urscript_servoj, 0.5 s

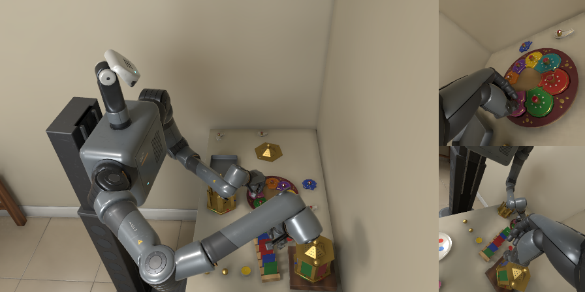R joints 65 59 -45 85 120 -98 -76, 562 -190 1085, 0 0 -100, -50 87 0, 21, tips 17 28 124, 25 66 125, 6 65 124, -13 40 66. L joints -1 18 -37 108 -27 -103 87, 447 219 818, -5 11 -99, -56 -83 -6, 4, tips 17 -36 123, 24 -55 125, 6 -58 124, -14 -43 56. Torso joints 697. Base. Camera 590 -847 2050, -19 72 -67, 98 20 -6
servoj([1.1386, 1.0239, -0.7803, 1.4831, 2.0870, -1.7126, -1.3202]) # right
rq_move(199) # right
set_thumb([0.017, 0.028, 0.124]) # right
set_index([0.025, 0.066, 0.125]) # right
set_middle([0.006, 0.065, 0.124]) # right
set_ring([-0.013, 0.040, 0.066]) # right
servoj([-0.0113, 0.3127, -0.6430, 1.8808, -0.4686, -1.7969, 1.5110]) # left
rq_move(244) # left
set_thumb([0.017, -0.036, 0.123]) # left
set_index([0.024, -0.055, 0.125]) # left
set_middle([0.006, -0.058, 0.124]) # left
set_ring([-0.014, -0.043, 0.056]) # left
set_torso([0.697])
set_base([0.000, 0.000, 0.0000])

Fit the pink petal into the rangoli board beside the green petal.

servoj([1.1382, 1.0249, -0.7799, 1.4852, 2.0874, -1.7121, -1.3193]) # right
rq_move(198) # right
set_thumb([0.017, 0.027, 0.124]) # right
set_index([0.025, 0.066, 0.124]) # right
set_ring([-0.013, 0.040, 0.067]) # right
servoj([-0.0309, 0.3162, -0.6424, 1.8869, -0.4749, -1.7564, 1.5382]) # left
rq_move(255) # left
set_thumb([0.020, -0.060, 0.113]) # left
set_index([0.023, -0.044, 0.119]) # left
set_middle([0.006, -0.043, 0.117]) # left
set_ring([-0.013, -0.043, 0.056]) # left
set_base([0.000, 0.000, 0.0002])
